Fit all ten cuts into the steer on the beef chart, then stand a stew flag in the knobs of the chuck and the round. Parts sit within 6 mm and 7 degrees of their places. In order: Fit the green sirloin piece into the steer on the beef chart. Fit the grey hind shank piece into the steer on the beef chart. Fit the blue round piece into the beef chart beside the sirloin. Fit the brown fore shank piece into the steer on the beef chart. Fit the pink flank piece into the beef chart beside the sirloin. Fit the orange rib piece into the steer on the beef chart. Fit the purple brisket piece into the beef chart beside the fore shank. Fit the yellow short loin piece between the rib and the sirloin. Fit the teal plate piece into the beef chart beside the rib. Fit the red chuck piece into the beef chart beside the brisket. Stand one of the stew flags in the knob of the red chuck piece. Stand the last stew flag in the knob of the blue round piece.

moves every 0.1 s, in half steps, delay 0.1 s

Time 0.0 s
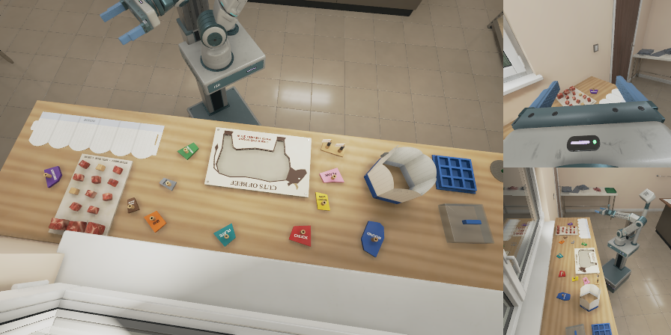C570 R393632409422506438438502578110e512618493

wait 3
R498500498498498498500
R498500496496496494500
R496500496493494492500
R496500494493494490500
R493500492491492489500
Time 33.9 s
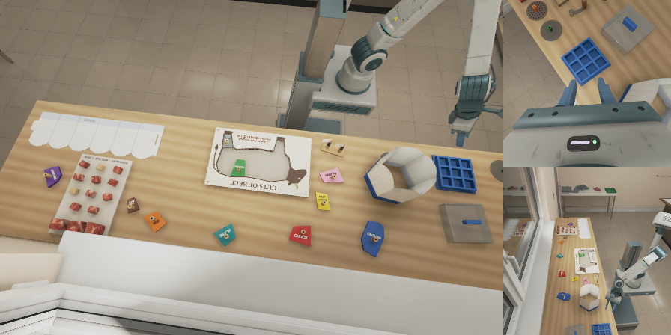C570 R684696345545582464436501423039e648603440

R416500413498506500500
R414500414500506500500
R412500412500506500500
R412500412500506498500
R414500412498506498500
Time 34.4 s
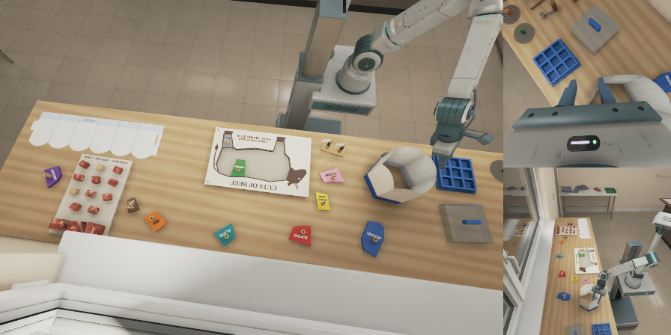C570 R662696323543581461433500426039e654609420

R412500414498506500500
R414500414498506500500e498542408
R414500414
R414500412500506500500
R414502412500506500500
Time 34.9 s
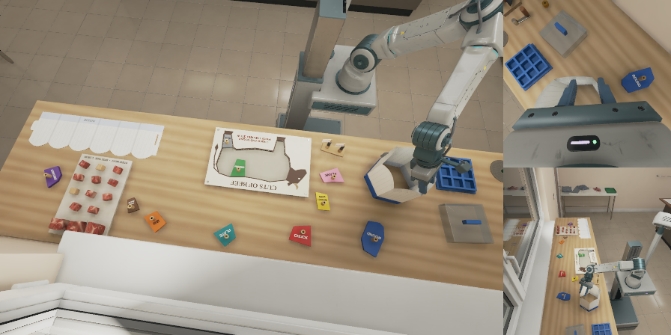C570 R638696299542581459430500429039e652620397

R414508414498506500500
R416520415498506498500
R421540421
R427560427498506500500
R440582440
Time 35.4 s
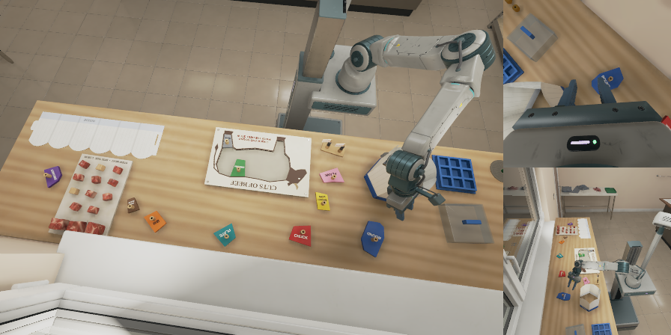C570 R619701281541581458427501431039e640634376

R453592451498506500500
R468592468e481562455
R481580479498504500500
R493560492
R496542498498502500500
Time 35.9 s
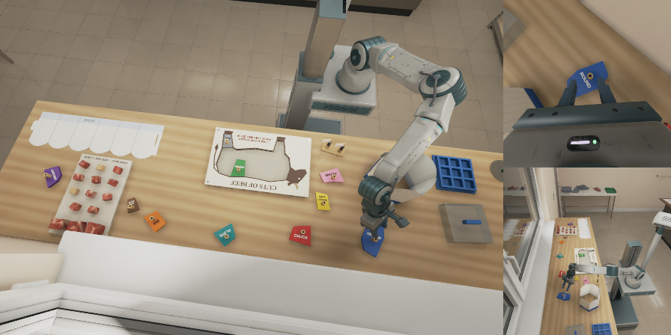C570 R610723271539580455425500434039e635648365

R498524500
hold
hold
hold
hold
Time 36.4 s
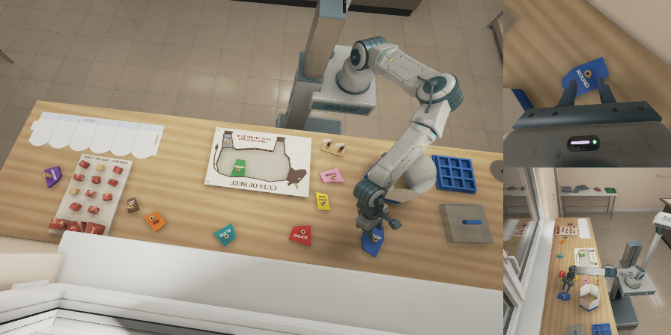C570 R610727271539580455424500435039e635649365

hold
R511522485
R522544470502502500500
R524554468
R518540477
R511524487
